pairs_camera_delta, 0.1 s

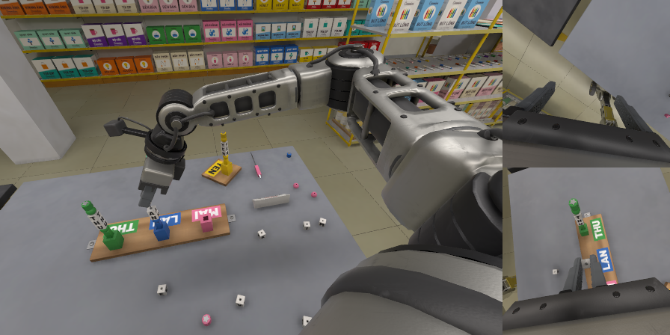R -221 62 449, -49 73 48, -22 -63 74, 15. L -506 258 153, 0 76 65, 77 -41 48, 110. Base. Camera 497, 0 -76 -65

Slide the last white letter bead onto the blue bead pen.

R: position x=+1 y=+14 z=+12 grip=-15 | L: position x=+0 y=+0 z=+0
